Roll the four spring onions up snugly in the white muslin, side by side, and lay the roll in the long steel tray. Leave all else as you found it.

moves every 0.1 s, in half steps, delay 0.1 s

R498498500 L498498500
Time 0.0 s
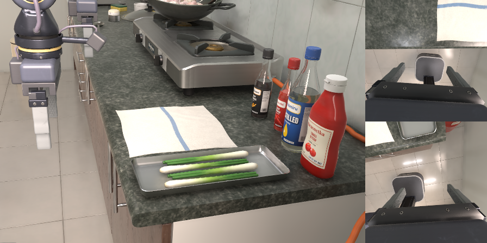C525 R446576398500600500520500402110e386469383 L442568500500600500519500402110e379471527

B504497500
B514491501
B526482502
B537475503
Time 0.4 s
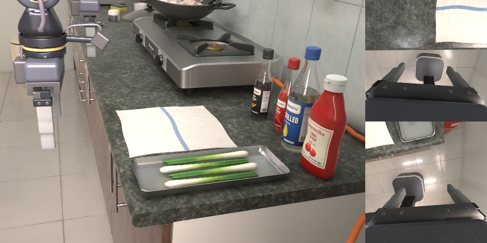C525 R449576397500600500520500402110e389469382 L446568499500600500520500402110e382471526

B544470504
B547468504
B544470504
B535476503
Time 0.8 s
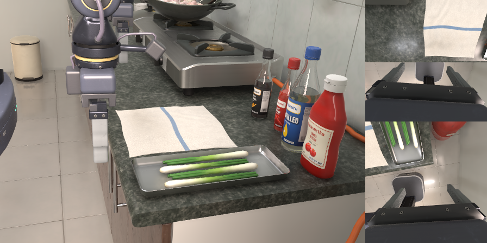C525 R472576389500600500521500402110e409469374 L467568491500600500521500402110e401471518

B525484502
B511493501
hold
hold
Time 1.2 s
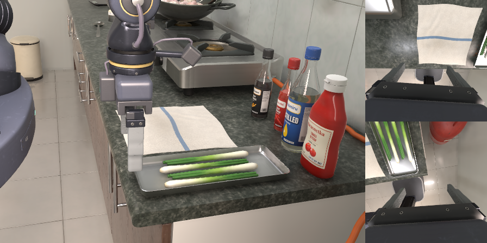C525 R482576386500600500521500402110e422469370 L476568487500600500521500402110e412471514

hold
hold
hold
hold
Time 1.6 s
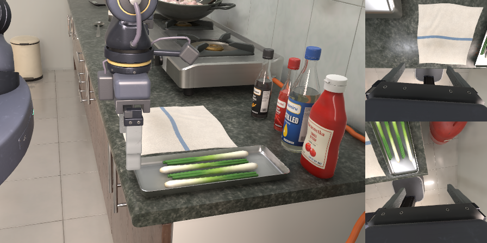C525 R481576386500600500522500402110e422469370 L476568488500600500521500402110e412471514

hold
R510502512500500500460 L489508504500524500460
R525504526500498500460 L479518508500548500460
R540508544500496500460 L475522510500556500460
R550510554500496500460 L473520509500558500460
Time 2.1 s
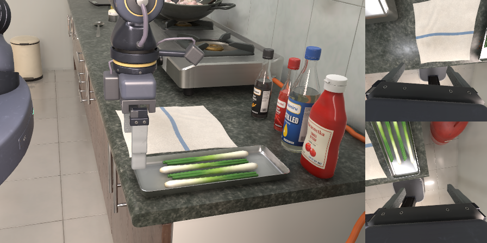C525 R484577389500600500522500402107e425470371 L474570488500600500504500400106e412472515

R562514565500498498460 L473520511500558500460
R567516570500498498461 L473520509500558500460
R571516573500496498500 L473522511500560500465
R571516571500494500500 L473522509500560500500
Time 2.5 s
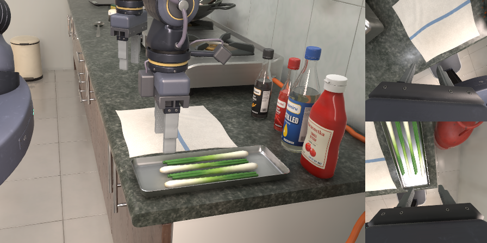C525 R497580402500600500524500403056e439474377 L469575490500600500462500408048e410472518

R571514571 L473522509500558500500
R571516573502496498500 L473522509500560500500
R564514568502496498500 L475520508498560500500
R557512559 L473520509498558500500
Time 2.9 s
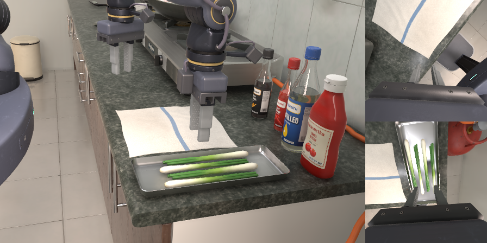C525 R513583417500600500527500404039e454482387 L463580492500600500426500433028e409473522

R545508547500498498500 L473520509500558498500
R530508531500498498500 L475520508500554500500
R515514516 L485514505500534500500
R505522505 L494510501500512500500
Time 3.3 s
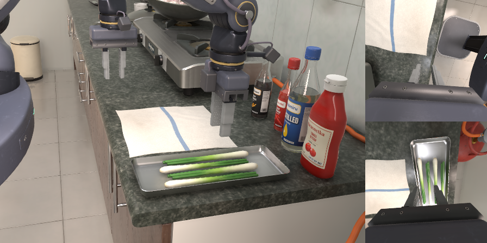C525 R522586427500600500529500404039e462489394 L459584494500600500407500464028e408473525

R500518498 L498506500
R498510498 L498504500
L498502500
hold
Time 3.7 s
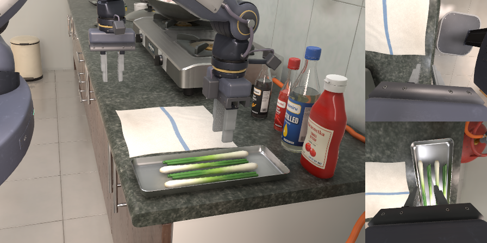C525 R523590428500600500529500404039e464491395 L458586494500600500403500474028e409474525

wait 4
R498498498 L498498498
R496498499
hold
hold
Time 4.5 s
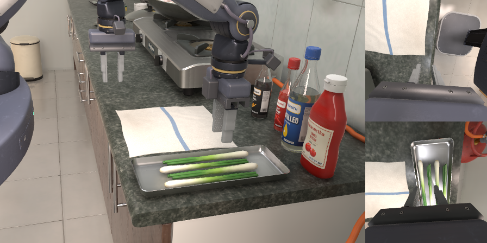C525 R523590428500600500529500404039e464491395 L458586494500600500404500474028e409474525

hold
R487508496
R474518490
R465530488
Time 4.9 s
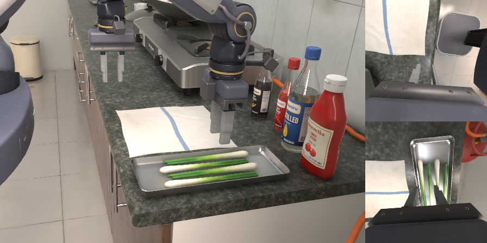C525 R521591427500600500529500404039e463490395 L458586494500600500404500474028e409474525

R468534489
R478538492
R491536495
R498534498
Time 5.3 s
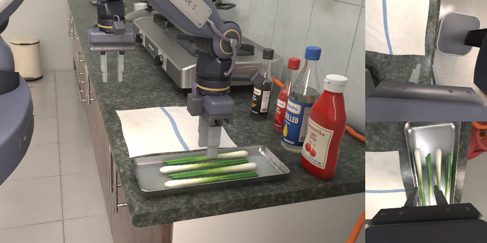C525 R516599425500600500529500404039e463490394 L458586494500600500404500474028e409474525

R498530500500500500497
R498520498500500500496
R498512498
R498504500500500500497
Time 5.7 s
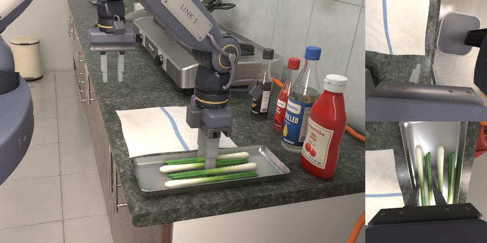C525 R516604425500600500529500404035e466493395 L458586494500600500404500474028e409474525

hold
R498500500500500500497
hold
R498500500500500500497
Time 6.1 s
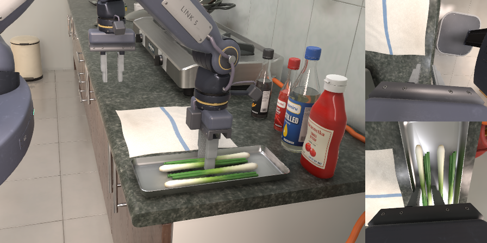C525 R516605425500600500529500404029e466494395 L458586494500600500404500474028e409474525

hold
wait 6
R498478498 L504514489
R498458502500502500500 L512532478502500498500
R492454515500514500500 L522552464
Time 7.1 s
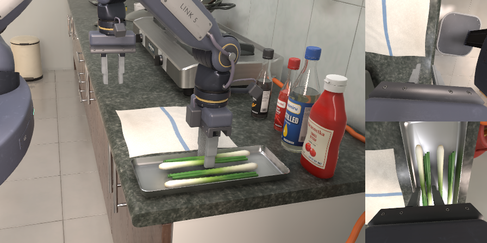C525 R516603425500600500529500404029e465493395 L458587494500600500404500474028e410474525

R487464531500530500500 L526564459501500496500
R480480548500546500500 L519566470
R474492559500556500500 L508556486
R469500566500562500500 L499544496
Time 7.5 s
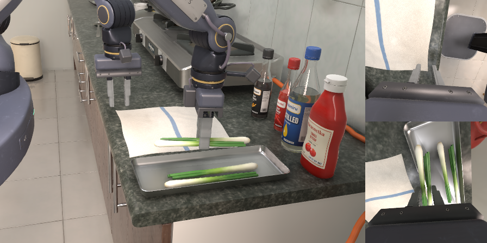C525 R513596433500600500504500400029e462489399 L463601486502600501404502474028e425480519

R472502564500562498500 L498530500
R472502564500564498500 L498516500
R472502564500564500500 L498504500500500500491
R471502566500564500500 L502504502
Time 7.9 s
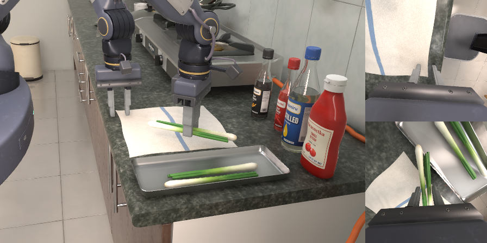C525 R507597447500600499459500409029e459487411 L463606486502600501404502474028e430483517

R473502566500564500500 L507504503500500500482
R472502564502562500500 L509504503
R472502564502562500500 L507504503500500502495
R472500562500562500500e480508550 L509504503500500500495
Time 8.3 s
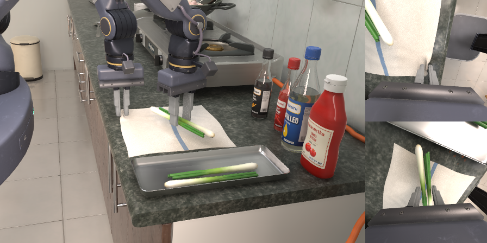C525 R502598461500600500422500437029e454488424 L465606486503600501404503474003e430484517

R474504559500560500500 L507506503
R479516546500546500500
R487530529500528500500 L500504502
R494536511500514500500
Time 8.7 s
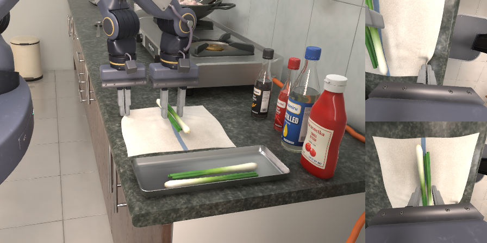C525 R497600472500600499404500470029e450490434 L466606487503600500404503474002e431484518

R498528502
R500516500
hold
R498498498
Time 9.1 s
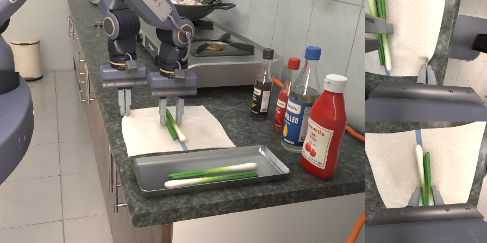C525 R497606473500600499403499474029e451494438 L467606487503600500404503474002e431484518

hold
hold
R498498500500500500512
hold
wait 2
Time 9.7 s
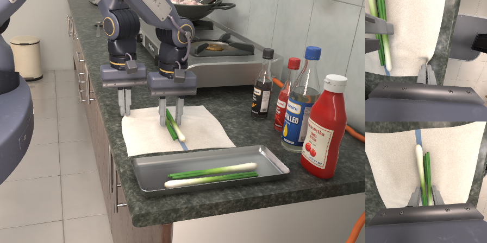C525 R497605473500600500403500474029e451494438 L467606487503600500404503474002e431484518

hold
hold
R500492498
R500474498
R501460492500494500500
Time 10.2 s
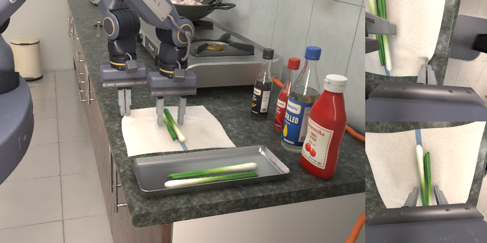C525 R497605473500600499403499474041e451493437 L467606487503600500404503474002e431484518

R508460474500480500500
R516466453500466500500
R523474433500452500500 L498504500500500502500
R525480423500442500500
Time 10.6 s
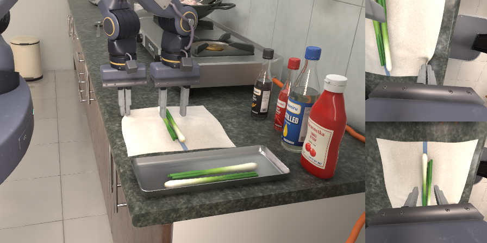C525 R499597468500600499408500461041e451489431 L467606487503600500404503474002e431484518

R525484421500440500500
R527484422500440500500
R525482423500440500500
R527482420500438500500
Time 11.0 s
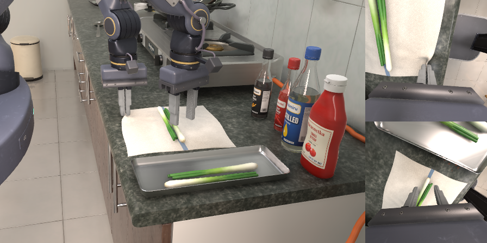C525 R504594452500600500432500426041e454485417 L467606487502600500404502474002e431485518

R525484423500440500500
R525484423500442500500
R527482422500440500500
R528482424500440500500
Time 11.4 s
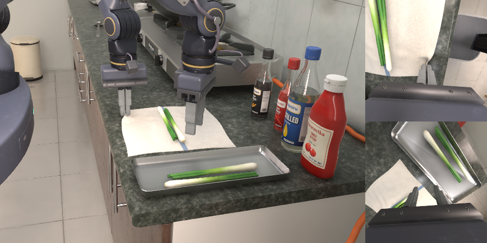C525 R510590435500600500471500404041e457484403 L467606487502600500404502474002e431485518

R527482420500438500500
R524484427498444500500
R520486440498454500500
R513494457500466500500
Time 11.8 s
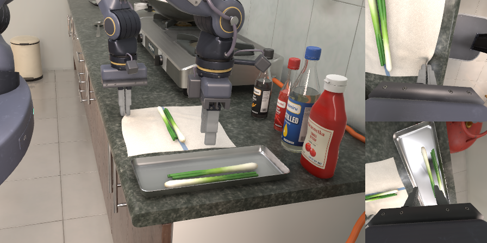C525 R516587419500600500514500401041e457484391 L467606487502600501404502474002e431485518

R505510479500482500500
R501518496
R498516502
R498508500
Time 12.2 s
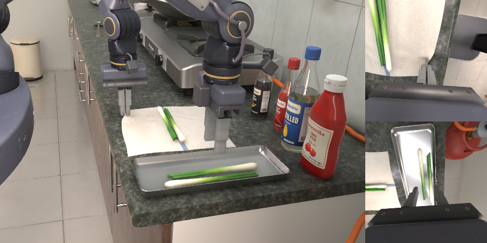C525 R518587413500600500530500405041e458486387 L467606487502600501404502474002e431485518

R498502500
hold
hold
R502520502
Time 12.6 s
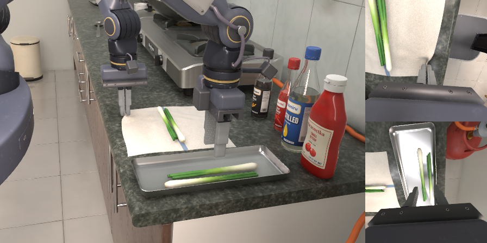C525 R518589413500600500529500404041e459486387 L467606487502600501404502474002e431485518

R507540503
R504548501
R502544500
R498542500
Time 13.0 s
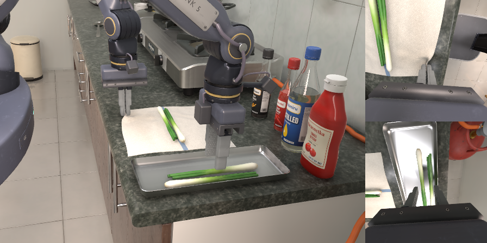C525 R519597414500600500529500404041e462490389 L467606487502600501404502474002e431485518

R498538500500500498497
R498524500
R498514500
R498506500
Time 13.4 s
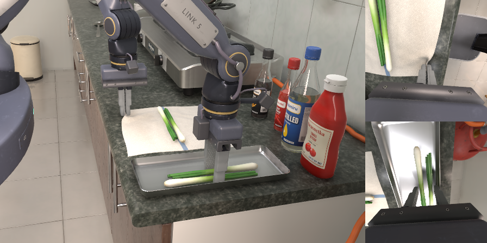C525 R519604414500600500529499404041e465493390 L467606487502600501404502474002e431485518

R498500500500500500496
R498498500
R498498500500500500497
hold
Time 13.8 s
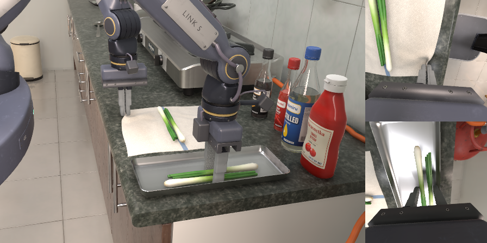C525 R519605413500600500529500404034e466494390 L467606487502600501404502474002e431485518

R498500500500500500497
hold
R500498500500500500497
hold
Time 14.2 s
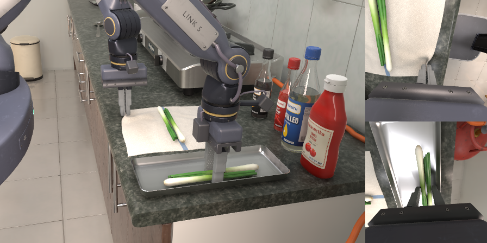C525 R519605414500600500529500404030e466494390 L467606487502600501404502474002e431485518

hold
R498478500
R497458505500504500500
R491452520500516500500
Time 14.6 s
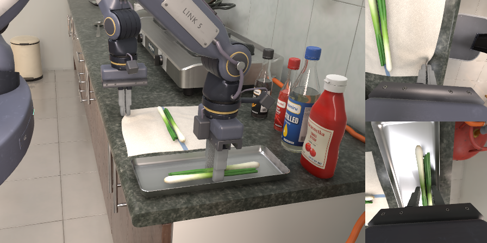C525 R519602413500600500529500404030e465493390 L467606487502600501404502474002e431485518

R484462539500530500500
R476478559500544500500
R470490574500556500500
R467496581500562500500
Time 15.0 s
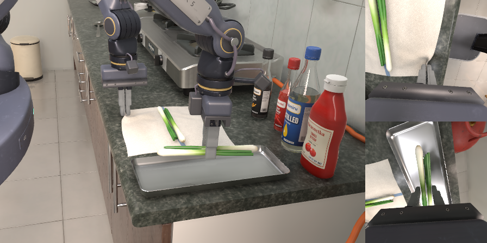C525 R516596423500600500504500400030e461488394 L467606487502600501404502474002e431485518

R467498583500564500500
R467498581500562500500e487496557
R467496581500562500500
R467496579500562500500
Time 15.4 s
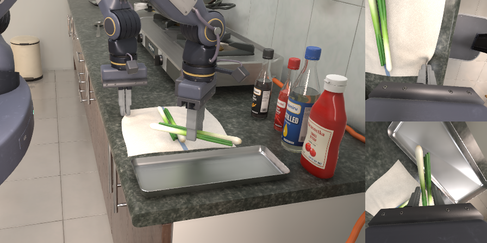C525 R509595440500600500459500409030e459486407 L467606487502600501404502474002e431485518

R467496583500564500500
R467498581500564500500
R469496580500562498500
R469496580500562498500
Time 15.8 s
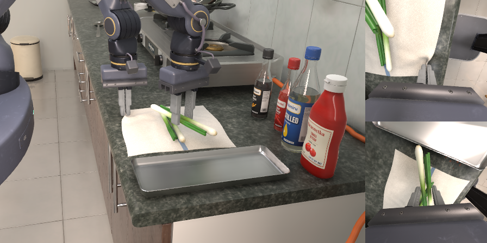C525 R503595458500600499422499437030e454486421 L467606487502600501404502474002e431485518

R470500576502560500500
R476514559502548500500
R484528535500530500500
R492534515500514500500
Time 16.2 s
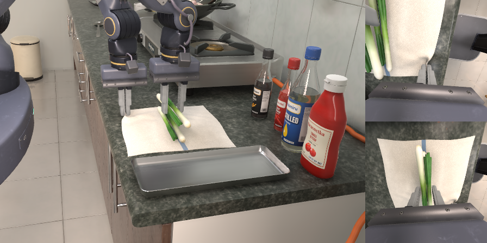C525 R497597472500600500404500471030e449489434 L467606487502600500404502474002e431485518

R497530505
R498516498
hold
R500498498
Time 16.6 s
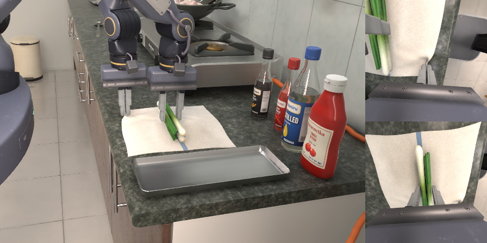C525 R497602473500600499403500474030e450492437 L467606487502600500404502474002e431485518

hold
hold
hold
R498498500500500500509
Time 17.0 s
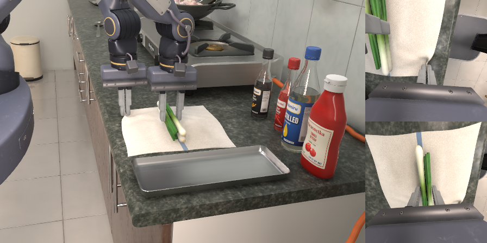C525 R497602473500600500403500474030e450492437 L467606487502600500404502474002e431485518

hold
hold
R500500498
hold
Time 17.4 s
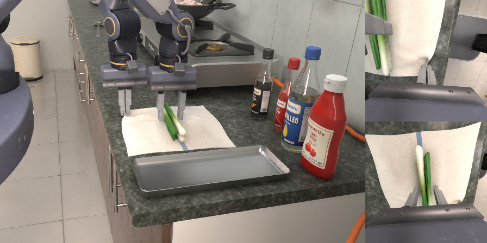C525 R497602473500600499403500474039e450492437 L467606487502600500404502474002e431485518

R500488498
R498468498
R495460485
R489468459
R484480430
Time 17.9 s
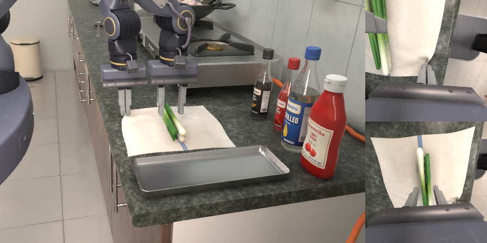C525 R497597472500600500403500474039e448489435 L467606487502600500404502474002e431485518

R481490410500500500489
R465500411
R442506423500500498500
R425510440
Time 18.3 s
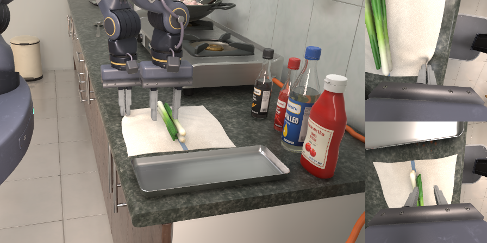C525 R492595455500600500403500474039e445481425 L467606487502600500404502474002e431485518

R417510451500500498500
R431514465
R456518481
R478518490500500500500
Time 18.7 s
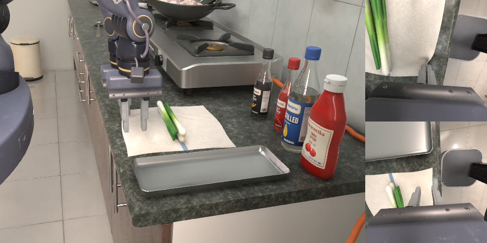C525 R476597445502600500404502474028e438474420 L467606487502600500404502474002e431485518

R489510496
hold
R498500500
hold
hold
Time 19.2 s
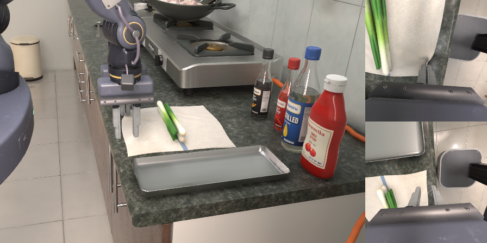C525 R473600444502600500404502474028e438475420 L467606487502600500404502474002e431485518

R500502498
R500516500
R502530500
R502532500
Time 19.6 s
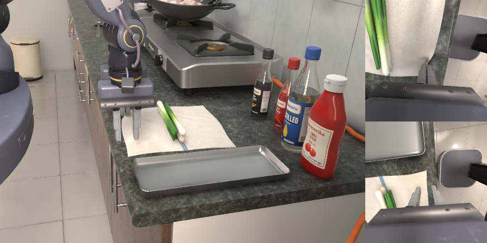C525 R473602444502600500404502474028e439476421 L467606487502600500404502474002e431485518

R500526500
R498514500
R498506500500500500492
R502506500
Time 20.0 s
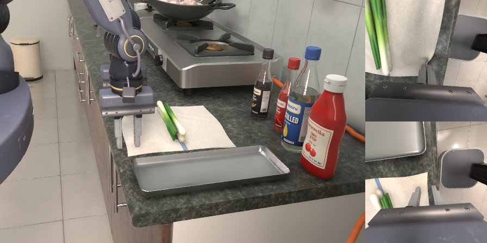C525 R474606444502600500403502474028e442478424 L467606487502600500404502474002e431485518

R506506501500500500482
R510506500
R508506501498500502482
R508506501
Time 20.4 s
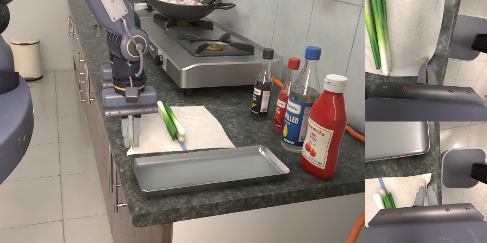C525 R476606444503600501403503474003e443479424 L467606487502600500404502474002e431485518

R508506501500500500500
hold
hold
hold
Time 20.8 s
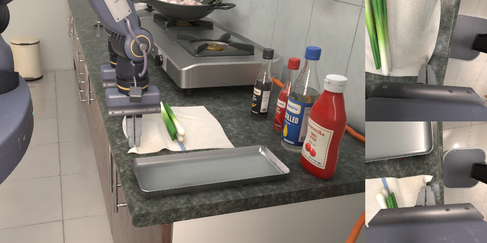C525 R477606445502600500403502474002e443479424 L467606487502600500404502474002e431485518

R506490501500500502500e502498489 L502490502
R511472502498500502500e497492482 L509474505498500502500
R515458506498500502500 L515458506498500502500
R519450507 L517452507501500504500
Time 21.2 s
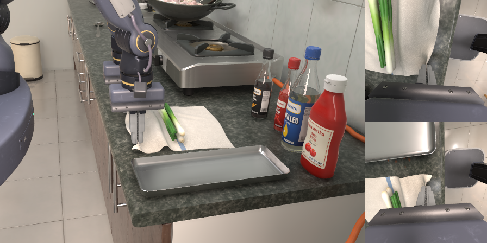C525 R479604445501600500403501474002e443479422 L468604487502600500404502474002e430484519

R532448511500500502500 L528452511500500502500
R545448515 L543450515
R552456518 L552458518
R558464521 L556464519
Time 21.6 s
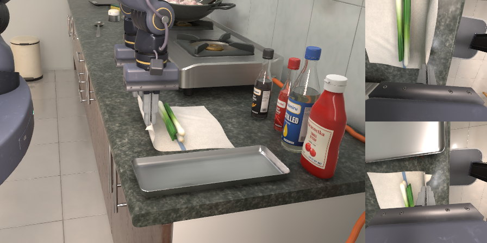C525 R487592448500600500403500474002e442476419 L476592490500600500404500474002e426482522

R563472522 L558472521
R565480521 L562478520
R562498520 L558496519
R556516517 L551514516
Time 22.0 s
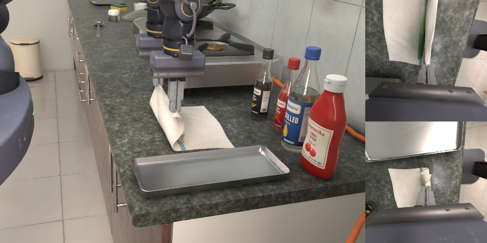C525 R501587453500600500403499474002e446480420 L489587495500600500404500474002e429485523

R545528515 L543526515
R536532510 L534530510
R526532508 L526532508
R517530505500500498512 L517530505500500500512
